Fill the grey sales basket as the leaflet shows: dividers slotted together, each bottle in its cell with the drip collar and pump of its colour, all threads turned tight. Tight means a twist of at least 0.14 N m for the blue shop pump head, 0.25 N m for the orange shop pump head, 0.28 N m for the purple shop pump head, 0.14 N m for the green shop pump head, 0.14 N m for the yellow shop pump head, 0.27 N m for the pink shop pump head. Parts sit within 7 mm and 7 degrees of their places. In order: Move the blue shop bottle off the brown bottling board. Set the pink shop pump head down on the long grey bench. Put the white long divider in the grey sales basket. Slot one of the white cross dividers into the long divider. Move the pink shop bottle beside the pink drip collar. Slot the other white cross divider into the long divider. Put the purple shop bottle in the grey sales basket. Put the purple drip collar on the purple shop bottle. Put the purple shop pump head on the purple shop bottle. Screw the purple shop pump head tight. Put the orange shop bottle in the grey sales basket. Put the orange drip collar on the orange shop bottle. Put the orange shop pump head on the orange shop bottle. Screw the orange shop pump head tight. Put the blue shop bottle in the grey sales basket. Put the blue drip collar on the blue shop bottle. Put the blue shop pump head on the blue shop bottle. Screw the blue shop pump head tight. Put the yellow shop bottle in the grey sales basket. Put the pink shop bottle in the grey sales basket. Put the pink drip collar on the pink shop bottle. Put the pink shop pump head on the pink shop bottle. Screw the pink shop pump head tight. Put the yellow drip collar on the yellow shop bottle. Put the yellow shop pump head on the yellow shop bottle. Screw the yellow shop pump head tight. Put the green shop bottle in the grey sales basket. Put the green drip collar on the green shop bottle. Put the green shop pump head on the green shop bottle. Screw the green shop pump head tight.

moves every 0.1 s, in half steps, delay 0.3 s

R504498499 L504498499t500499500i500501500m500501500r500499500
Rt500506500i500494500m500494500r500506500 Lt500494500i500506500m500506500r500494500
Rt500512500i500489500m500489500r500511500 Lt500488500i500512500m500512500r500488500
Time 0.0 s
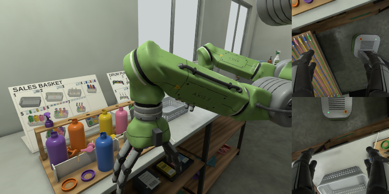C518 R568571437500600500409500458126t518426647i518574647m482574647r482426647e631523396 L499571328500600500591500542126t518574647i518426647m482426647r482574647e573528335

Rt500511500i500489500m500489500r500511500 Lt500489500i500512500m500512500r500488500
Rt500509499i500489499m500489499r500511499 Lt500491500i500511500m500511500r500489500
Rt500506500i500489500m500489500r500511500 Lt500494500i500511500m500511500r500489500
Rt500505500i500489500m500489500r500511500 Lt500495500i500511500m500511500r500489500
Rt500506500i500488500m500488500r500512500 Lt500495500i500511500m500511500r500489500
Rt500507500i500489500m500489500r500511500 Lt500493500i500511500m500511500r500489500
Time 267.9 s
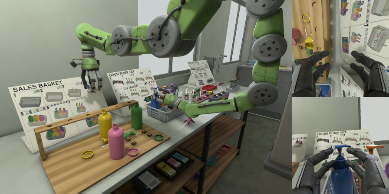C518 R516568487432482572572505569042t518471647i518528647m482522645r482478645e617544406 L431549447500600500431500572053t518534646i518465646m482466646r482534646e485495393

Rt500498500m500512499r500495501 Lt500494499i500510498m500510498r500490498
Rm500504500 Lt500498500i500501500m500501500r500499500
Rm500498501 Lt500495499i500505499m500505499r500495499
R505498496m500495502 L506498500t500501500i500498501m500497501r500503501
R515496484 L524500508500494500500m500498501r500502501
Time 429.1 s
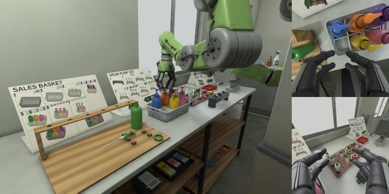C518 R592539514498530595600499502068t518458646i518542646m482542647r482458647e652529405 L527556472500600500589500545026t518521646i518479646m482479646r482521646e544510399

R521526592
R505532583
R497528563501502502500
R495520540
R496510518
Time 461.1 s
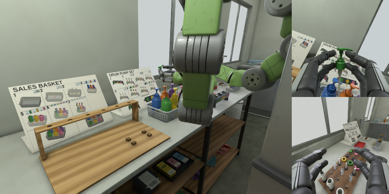C518 R586539540512524596599500487068t518458646i518542646m482542647r482458647e615532412 L526533472429483568570477567022t518519647i518482647m482481647r482520647e536543361

L507510495r500487496
hold
L499500498500500500500
hold
Lr500487495
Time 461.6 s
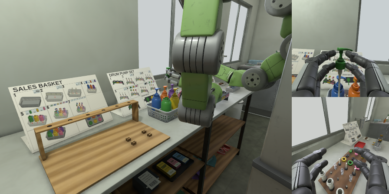C518 R586539540512524596599500488068t518458646i518542646m482542647r482458647e615532412 L532536471433475570572496569022t518519647i518482647m482481647r482520647e536543361

hold
L499498498
Lm500512496
hold
L499498498
hold
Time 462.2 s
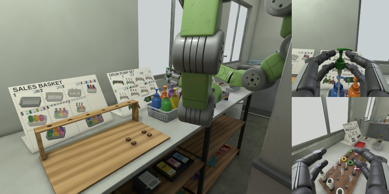C518 R586539540512524596599500488068t518458646i518542646m482542647r482458647e615532412 L532536471433476570572496569022t518519647i518482647m482480647r482519647e536543361

Lm500513496
hold
R506498504500502500500
R519498517500504500500
R535498532500508500500 Lr500487496
R551498545500514500500 Lm500514496
R557498552500516500500
R557498552500516500500
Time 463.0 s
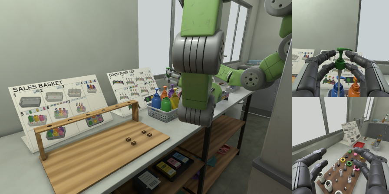C518 R590539544515525596599500484068t518458646i518542646m482542647r482458647e614531415 L532536471433476570572496569022t518519647i518482647m482480647r482519647e536543361

R550498544500514500500 Lr500487495
R536498529500510500500 Lm500514495
R521498516 Lr500486495
R508496505
hold
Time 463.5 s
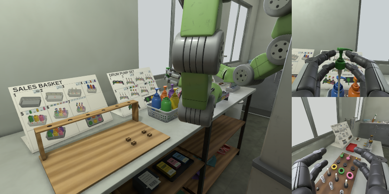C518 R605539557528525593596500471068t518458646i518542646m482542647r482458647e612530426 L532536471433476570572496569022t518519647i518482647m482480647r482519647e536543361

hold
hold
L496502499501500502500
L492506501
L494510500503500501500
L497512499
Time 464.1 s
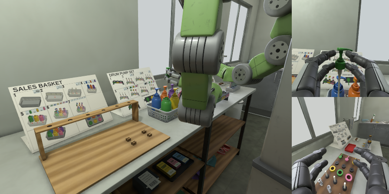C518 R606539558528525593596500471068t518458646i518542646m482542647r482458647e612529427 L532536471433476570572496569022t518519647i518482647m482480647r482519647e536543361

L499516496
L499518496
L499528496m500515494
L499542498
L501560497
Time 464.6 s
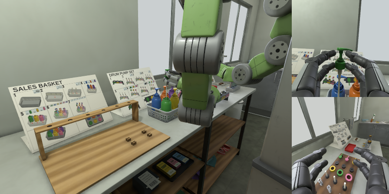C518 R606539558528525593596500471068t518458646i518542646m482542647r482458647e612529427 L531539472433474569572496569022t518519647i518482647m482480647r482519647e536544361

L501574497r500485495
L502570499
L501560497
L501546497
L501534497
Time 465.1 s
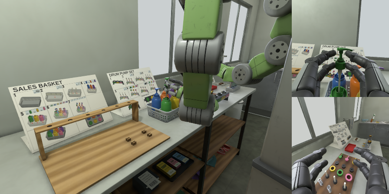C518 R606539558528525593596500471068t518458646i518542646m482542647r482458647e612529427 L531553472433474569572496569022t518519647i518482647m482481646r482520647e538544364

L499518498
hold
hold
Lm500515495
Lr500484494
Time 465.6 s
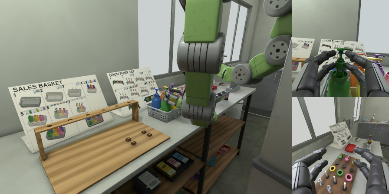C518 R606539558528525593596500471068t518458646i518542646m482542647r482458647e612529427 L531565472433474569572496569022t518519647i518482647m482481646r482520647e541544369

L501502496
L501508496
L501510496
L501510497
L499510498
L499510496
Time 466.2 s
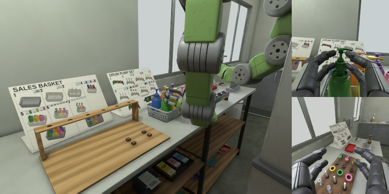C518 R606539558528525593596500471068t518458646i518542646m482542647r482458647e612529427 L531566472433474569572496569022t518519647i518482647m482481646r482520647e541544369

hold
L501500497
hold
L499500498r500483494
Lt500502500i500497500m500513496r500486495
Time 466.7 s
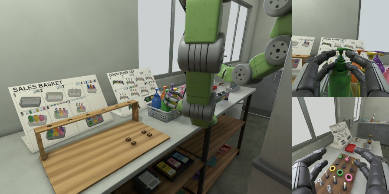C518 R606539558528525593596500471068t518458646i518542646m482542647r482458647e612529427 L531568471433474569572496569022t518519647i518482647m482481647r482520647e542544370

Lt500508500i500491500m500506497r500492496
Lt500513500i500486500m500499498r500500497
Lt500517500i500483500m500491498r500508498
Lt500515500i500485500m500485499r500515499
Lm500482500r500518500
Lm500483500r500515502
Lm500487500
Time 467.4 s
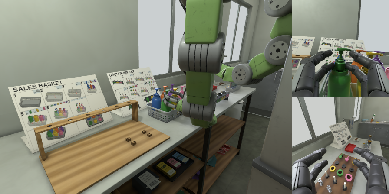C518 R606539558528525593596500471068t518458646i518542646m482542647r482458647e612529427 L531568472433474569572496569051t518534647i518467647m482476645r482523644e542544370

Lm500491500
Li500499500m500495500
L502498495m500502501r500501500
L514496484m500504501
L526492471
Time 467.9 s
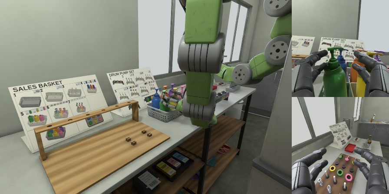C518 R606539558528525593596500471068t518458646i518542646m482542647r482458647e612529427 L531569471433474569572496569065t518541647i518460647m482455645r482540646e542544370

L531488463
L531480463
L521458475500500494500
L506442487500504483500
L494452496500510464500
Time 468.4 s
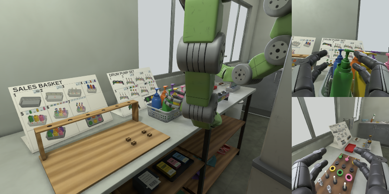C518 R606539558528525593596500471068t518458646i518542646m482542647r482458647e612529427 L537567466433474570573496569066t518541647i518459647m482458646r482541646e541545366

L489474500499514445500
L490484502499516439500
L488486502500516436500
L488488502500516436500
R500500494 L488490502498516437500
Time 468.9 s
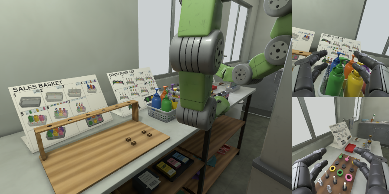C518 R606539558528525593596500471068t518458646i518542646m482542647r482458647e612529427 L538557464434498575573473563066t518541647i518459647m482458646r482541646e533544355

R491504476 L488490502499506439500
R481510454500498500500 L489490504499492439500
R473516431502494499500 L491492505498480441500
R467522416502492499500 L493492505494470443500
R464526407500492500500 L493492505492468443500
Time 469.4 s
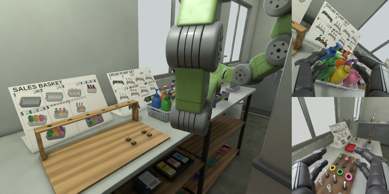C518 R604540555528525593596500471068t518458646i518542646m482542647r482458647e613531423 L535555466451533581550435557066t518541647i518459647m482458646r482541646e529542348

R463528405500492500500 L491492505493468445500
R461528405502492499500 L489494506493466445500
R459528404502492499500 L489494506492466443500
R459528404502492499500 L489494506493466445500
R456530408502490499500 L489494506490462448500
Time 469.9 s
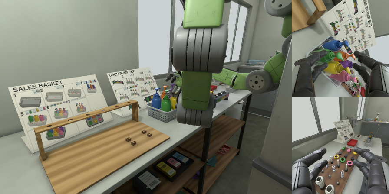C518 R595547531521524595598500479068t518458646i518542646m482542647r482458647e620534403 L532554467457562566493425566066t518541647i518459647m482459646r482541646e535541359

R451534411500486500500 L491494505484456457500
R448534415500484500500 L493496505478452463500
R446534415500482500500 L496496506475450466500
R444536416500482500500 L494496506473448467500
R442536417500482500500 L494496506475448466500
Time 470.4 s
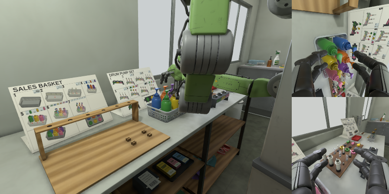C518 R582555506511524597599500489068t518458646i518542646m482542647r482458647e632534393 L530554469471585544438448559066t518541647i518459647m482459646r482541646e537536376

R442536417500482500500 L493498505475450466500
R440536417500486500500 L494500502476452468500
R437536419500488500500 L494500500479456471500
R435536419500490500500 L494504500486470479500
R433536422500490500500e481510518 L496510499491484488500e489470506
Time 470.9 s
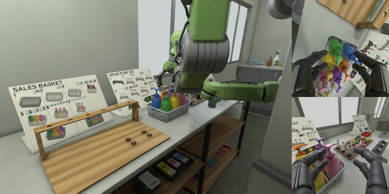C518 R566565484495524597600500505068t518458646i518542646m482542647r482458647e639534397 L529554470487599511405485527066t518541647i518459647m482459646r482541646e534525395

R427534429498490501500 L499508498496492495500
R419530440498492501500
R412524462
R412518485497496499500
R436518504
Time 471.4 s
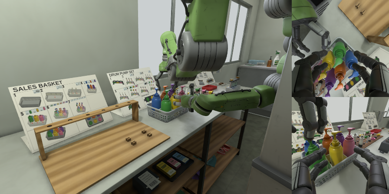C518 R547574464486523596599501514068t518458646i518542646m482542647r482458647e627538403 L528556470500600499400500508066t518541647i518459647m482459646r482541646e532519398

R468518516
R489510510 L501498497
hold
R504500499
hold
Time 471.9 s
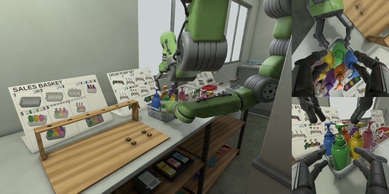C518 R531580463485524596599500516068t518458646i518542646m482542647r482458647e613539403 L528556470500600500400500508066t518541647i518459647m482459646r482541646e532519397

Lt500497499i500503499m500503500r500497500
L499500498500494500500t500492499i500508499m500508500r500492500
L502502499500488500500t500488500i500512500m500512500r500488500
L506508498500490500500t500499500i500502500m500502500r500498500
Re500502500 L509516495t500492499i500513498m500513498r500487498e502506493
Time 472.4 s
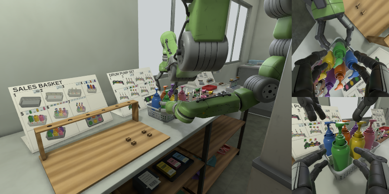C518 R531580463484524596599500516068t518458646i518542646m482542647r482458647e613539403 L528556470499600500400499507063t518540646i518461646m482460646r482540646e532519397

L507526495t500498500i500502500m500502500r500498500e501508491
L505536496t500496500i500504500m500504500r500496500e502514493
L501540497t500493499i500509498m500510498r500490498e499516492
Re496496499 L501538497t500483495i500524492m500525492r500475492
L500532500502500499500t500498500i500503500m500503500r500497500
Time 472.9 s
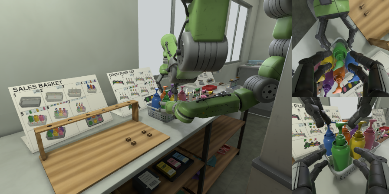C518 R531580463484524596599500516068t518458646i518542646m482542647r482458647e614540403 L529561469499600500400499502041t518529646i518472646m482471646r482528646e532521396

L502526499t500506502i500491503m500492503r500509503
L502520495t500510503m500485505r500516505
Lm500483505r500517505
Lr500518505
Li500499500m500497500r500519506
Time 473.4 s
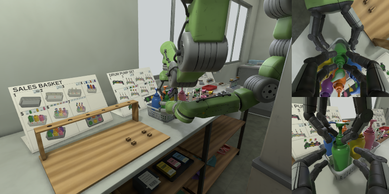C518 R531580463484524596599500516068t518458646i518542646m482542647r482458647e613539403 L529568470500600501400500502032t518525646i518477646m482484642r482516643e532524395

L499518496m500502499r500520506
R498500501 Lr500519506
Lr500519506
Lr500517506
Lm500501500r500501501
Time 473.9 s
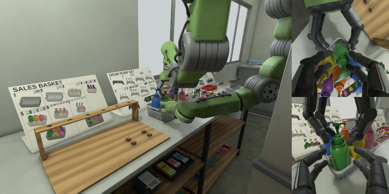C518 R531580463484524596599500516068t518458646i518542646m482542647r482458647e613539403 L529568470499600502400499502040t518528646i518472647m482470647r482525644e532524395

Lr500490498
Lr500487497
Lr500491498
hold
hold
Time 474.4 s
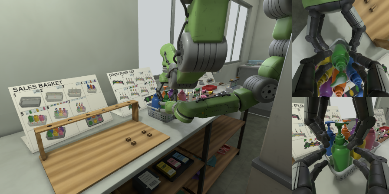C518 R530580463484524596599500516068t518458646i518542646m482542647r482458647e613539403 L529571470500600500400500502040t518528646i518472647m482472646r482535648e532525394

hold
hold
hold
hold
hold
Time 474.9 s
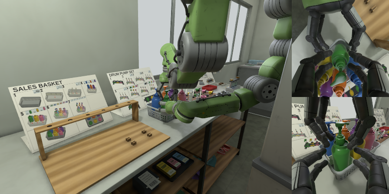C518 R531580463484524596599500516068t518458646i518542646m482542647r482458647e613539403 L529570470500600500400500502040t518528646i518472647m482472646r482528647e532525394

Lt500497500i500503500m500503500r500497500
Lt500495500i500505500m500504500r500495500
Lm500504500r500495500
Lt500495500i500505500m500504500r500495500
Lt500495500i500505500m500504500r500495500
Lm500504500r500496500
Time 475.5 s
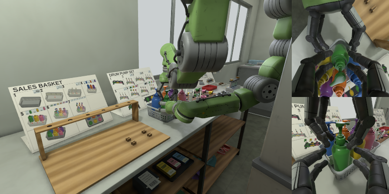C518 R531580463484524596599500516068t518458646i518542646m482542647r482458647e613539403 L529570469500600500400500502033t518524646i518475647m482474646r482525647e532525394

Lt500499500i500501500m500501500r500499500
Lt500496498i500507497m500507498r500492497
L501500497500496500500t500491497i500514495m500514496r500485495
L504500499500482500500t500489496i500516494m500517494r500482494
L506498500500466500500t500493497i500511496r500484494
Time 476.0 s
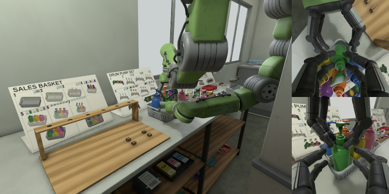C518 R531580463484524596599500516068t518458646i518542646m482542647r482458647e613539403 L529570469500600500400500502022t518519646i518481646m482478646r482521646e532525394

L511498500500446500500t500508503i500490504m500502501r500500501
L511498502500430500500t500510504
L512498504500426500500
R501500502 L512500504500426500500m500503500
R503506514 L508500505500424500500m500504499
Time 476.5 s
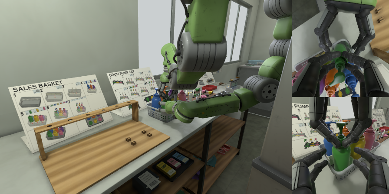C518 R531580463484524596599500516068t518458646i518542646m482542647r482458647e613539403 L531570470500600500407500462014t518516646i518486645m482479647r482520647e533526395

R503510526 L507500508500424500500
R499510532 L507500508500424500500m500504499r500497499
R495508532 L507500508500428500500m500504499
R496506529 L505500507500442500500r500496499
R496506525 L502500506500460500500
